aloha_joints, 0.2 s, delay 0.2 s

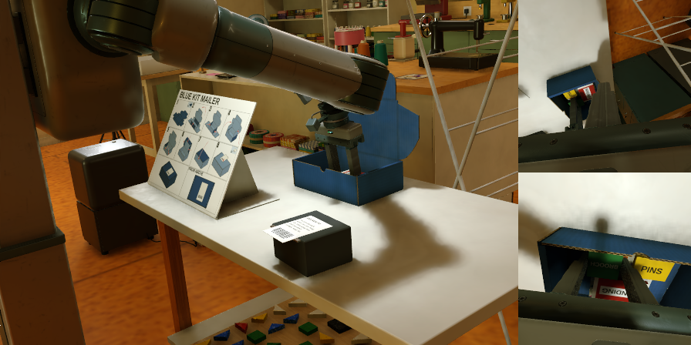R joints 67 11 -87 75 60 -78 63, 677 6 30, 15 1 -99, -6 100 0, 59. L joints 82 47 -89 72 112 -56 -75, 771 286 208, 26 -52 -81, 96 5 27, 0. Torso joints 774. Base. Camera -246 -1100 516, 49 82 -29, 84 -54 -10
[1.426, 0.822, -1.559, 1.259, 1.948, -0.984, -1.315, 0.00, 1.169, 0.184, -1.521, 1.301, 1.055, -1.370, 1.099, 0.46, 0.774, 0.000, 0.000, 0.000]

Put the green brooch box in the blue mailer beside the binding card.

[1.427, 0.822, -1.559, 1.259, 1.948, -0.984, -1.315, 0.02, 1.169, 0.183, -1.521, 1.298, 1.055, -1.370, 1.098, 0.58, 0.774, 0.000, 0.000, 0.000]
